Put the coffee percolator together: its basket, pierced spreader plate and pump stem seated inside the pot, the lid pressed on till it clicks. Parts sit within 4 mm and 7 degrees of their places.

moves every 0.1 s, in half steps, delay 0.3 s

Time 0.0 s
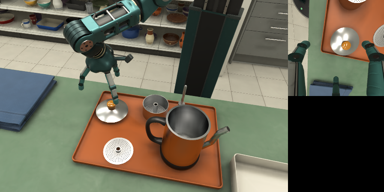C545 R466625388500600500454500411148t500416653i573542653m427542653e510547408

hold
R496490486500484500500t500506500i495497500m505497500
R489474466500458500500t500512500i490494500m510494500
R484460446500442500500t500511500i490494500m510494500
R484456437501436502500t500509500i491495500m509495500
R492454433499436503500t500506500i491495500m509495500
R504456432499436503500t500505500i491495500m509495500
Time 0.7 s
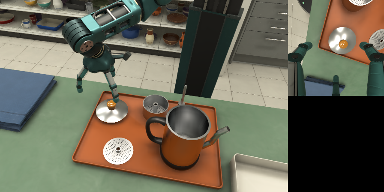C545 R465622383500600500472500404134t500424653i565538653m435538653e510546406

R517456435501436502500t500505500i491495500m509495500
R527454439501436502500t500507500i491495500m509495500
R540454447501436502500t500508500i491495500m509495500
R549456454500436500500t500508500i490494500m510494500
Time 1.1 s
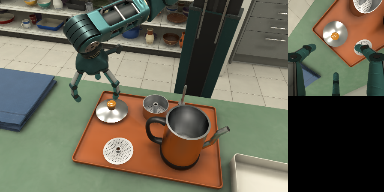C545 R464612369499600499518499402113t500433653i555532653m445532653e513543399

R560456464500436500500t500508500i490494500m510494500
R567456474500436500500t500508500i490494500m510494500
R576458488500436500500t500508500i490494500m510494500
R582460498500436500500t500508500i489494500m511494500
